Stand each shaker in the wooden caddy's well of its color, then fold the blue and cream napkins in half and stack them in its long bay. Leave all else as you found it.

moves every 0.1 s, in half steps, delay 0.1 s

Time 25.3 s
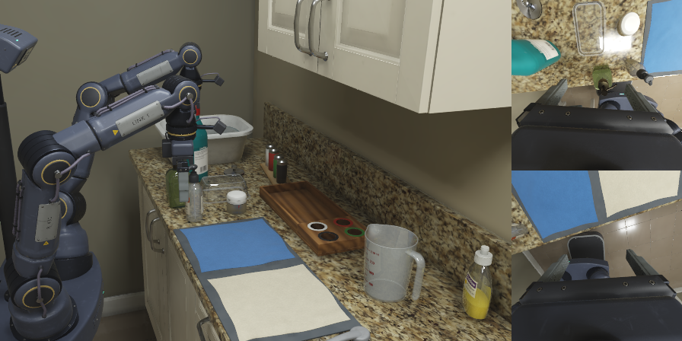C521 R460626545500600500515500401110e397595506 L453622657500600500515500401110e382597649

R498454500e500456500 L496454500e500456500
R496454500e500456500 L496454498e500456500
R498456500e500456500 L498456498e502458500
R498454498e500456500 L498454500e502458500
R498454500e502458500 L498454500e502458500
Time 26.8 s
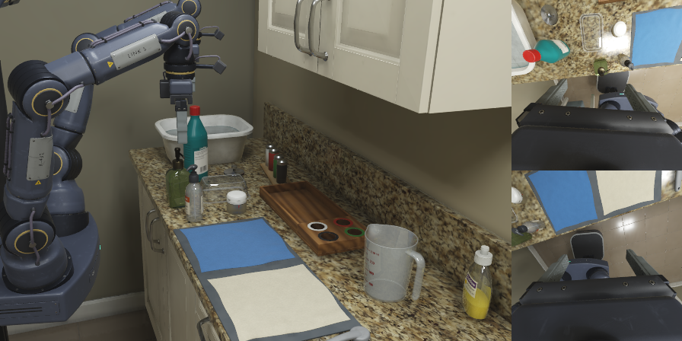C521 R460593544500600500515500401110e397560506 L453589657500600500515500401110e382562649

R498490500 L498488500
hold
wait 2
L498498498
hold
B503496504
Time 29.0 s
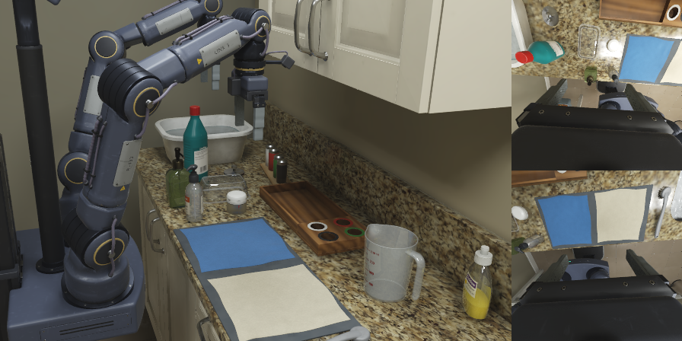C521 R497590543500600500535500406110e444556492 L468586652500600500535500406110e399559630

hold
hold
L498528502500500500460
L496558504502496498460
L482576500507488493460
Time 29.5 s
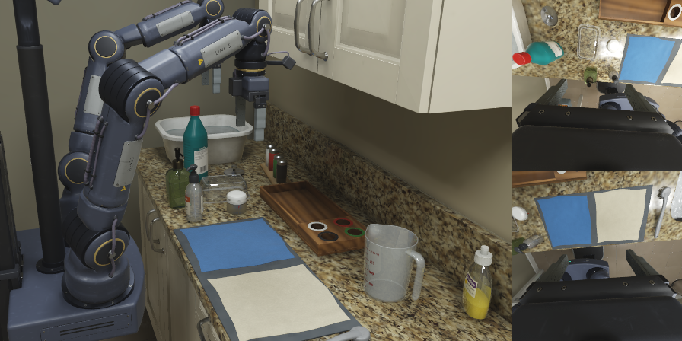C521 R498590543500600500535500406110e444556492 L468590652500600500535500406110e399558630

L468584496512482487500
L472592499516478484500
L491594505516476484500
L517582514516474486500
L536566522516474486460
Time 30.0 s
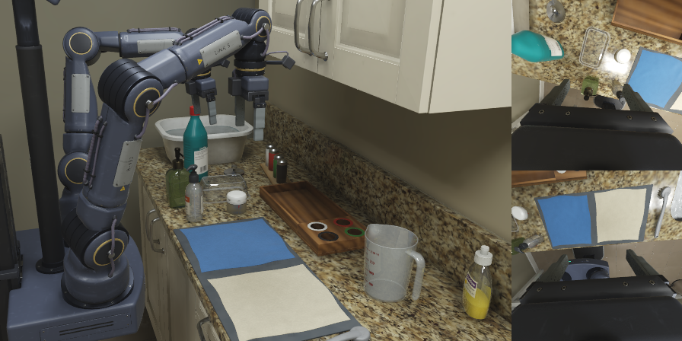C521 R498590543500600500535500406110e444556492 L464614653510599513552506415093e383556628

L555556528516472484468
L567552534518472484500
L578550539518472484500
L584548542518472484500
L587544546518470482500
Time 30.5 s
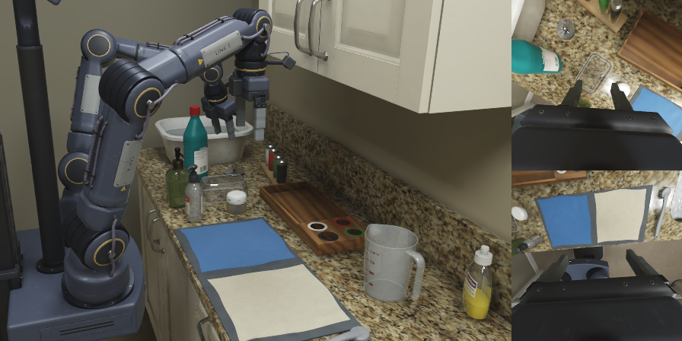C521 R498590543500600500535500406110e444556492 L481629662517593531573509432054e393557629

L587540548518470482500
L589534550520472482500
L589530550520472482500
L587528548518472482500
L583526548518472482500
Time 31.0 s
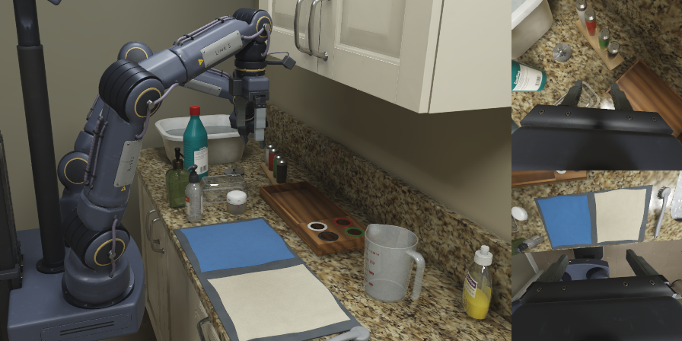C521 R498590543500600500535500406110e444556492 L504639675520584551589506455054e417564629

L571524544518474484500
L562526543518474484500
L554534542511484489500
L546542539
L528540535
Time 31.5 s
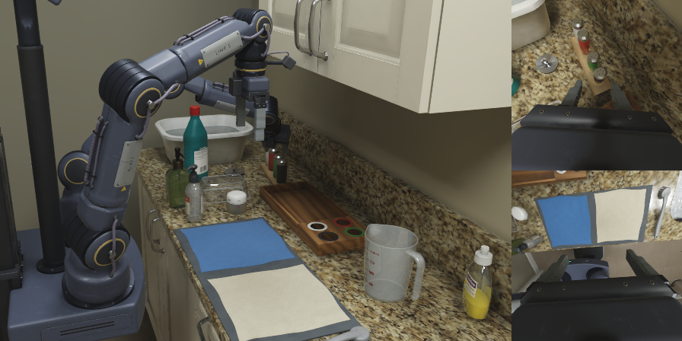C521 R498590543500600500535500406110e444556492 L522648687518575564596500474054e439578626

L513534524
L503518510
hold
L498498500
hold
hold
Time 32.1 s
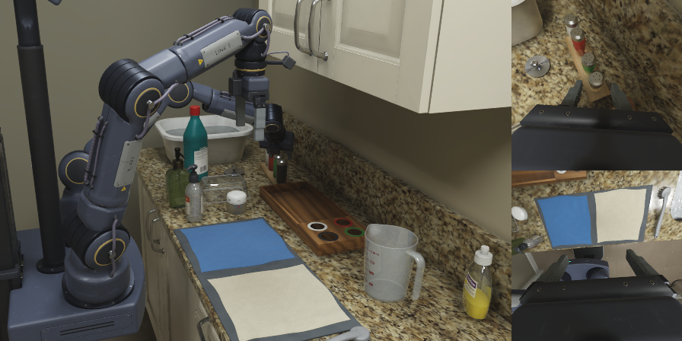C521 R498590543500600500535500406110e444556492 L525654691518575564596500473054e444585629

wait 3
L496496500
hold
hold
L498498498
hold
L498500500
L499518508502498500500
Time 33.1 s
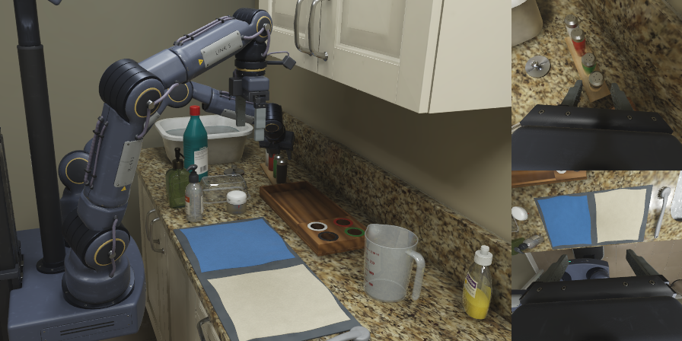C521 R498590543500600500535500406110e444556492 L525654691518575564596500473054e444585629

L502536520
L505548529
L506546533
L505540531
L505526523
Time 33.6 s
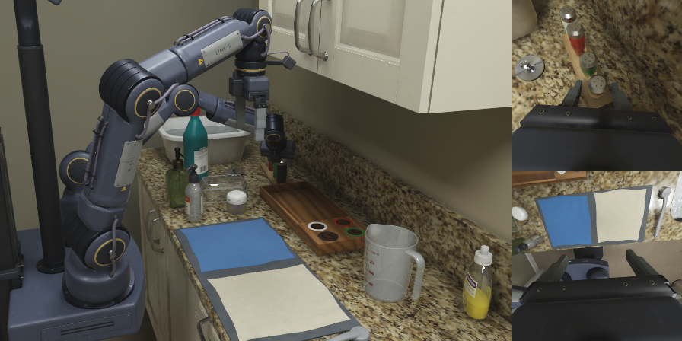C521 R498590543500600500535500406110e444556492 L526664697517574565597500474054e447591631

L503512512
hold
hold
L496498498500500500460
L498498500500500500460
L498498500500500500460
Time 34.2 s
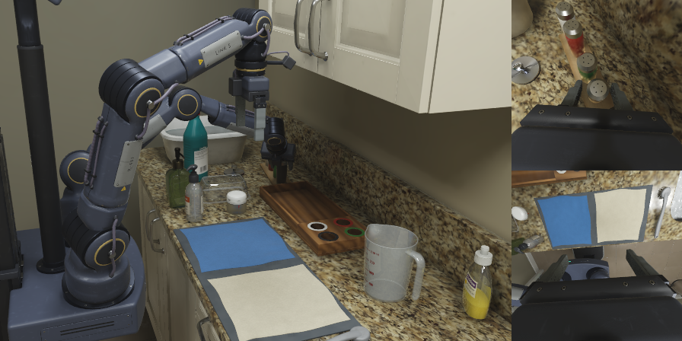C521 R498590543500600500535500406110e444556492 L527667700517574565597500474054e449595633

hold
L496498498500500500460
hold
hold
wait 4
L501468490
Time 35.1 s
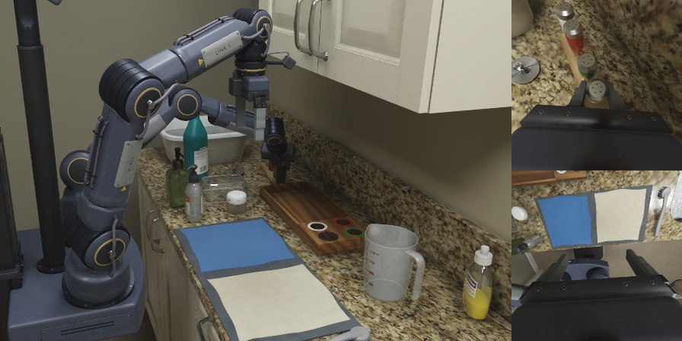C521 R498590543500600500535500406110e444556492 L527667700517574565597500474037e449595633

L505438476500502500500
L512426445500508500500
L520438414500516500500e483456470
L526454394500522500500e484458464
L527464388500524500500e488464462
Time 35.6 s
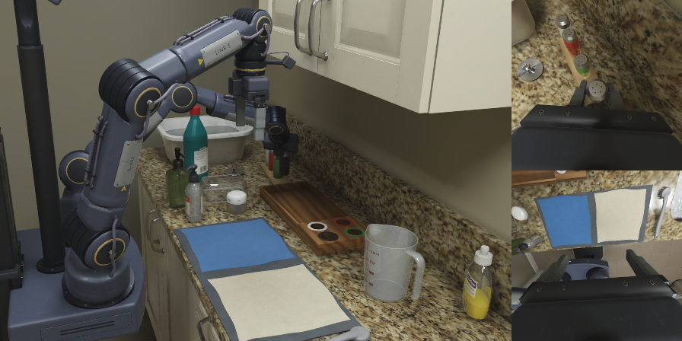C521 R498590543500600500535500406110e444556492 L530654689521574564595500469037e446587629

L527472386500522500500e493472459
L527474386500522500500e494478461
L525476384500524500500
L525474384500528500500
L525476384500532500500
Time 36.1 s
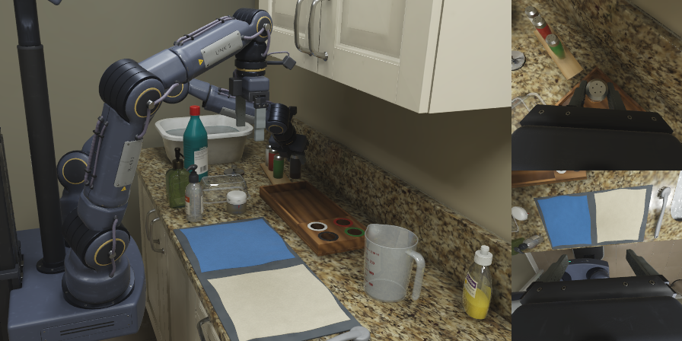C521 R498590543500600500535500406110e444556492 L537647660534574558586501449037e443579618

L525478382500536500500
L523480384500536500500
L523482382498538500500
L523490382498536500500
L524496380500534498500
